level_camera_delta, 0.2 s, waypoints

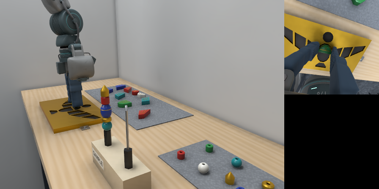R -215 236 731, 5 100 -7, 48 -9 -87, 37. Base. Camera 269, -1 28 96, 100 2 0

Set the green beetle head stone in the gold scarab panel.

R499504501500499499494 B500500500
